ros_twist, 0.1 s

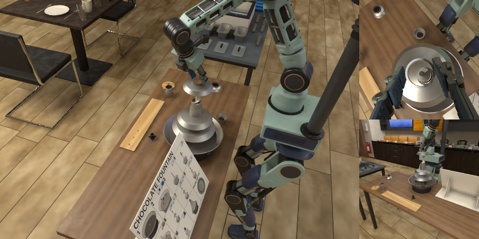R 392 126 1120, -18 -46 -87, -93 37 0, 49. Base. Camera 166 1033 1777, 22 -69 -69, -94 -34 4

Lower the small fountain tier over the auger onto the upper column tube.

twist: {linear: {x: 0.000, y: 0.000, z: -0.111}, angular: {x: 0.00, y: 0.00, z: 0.00}}
gripper: {position: 0.039}
cmd_vel: {linear: {x: 0.000, y: 0.000}, angular: {z: 0.00}}
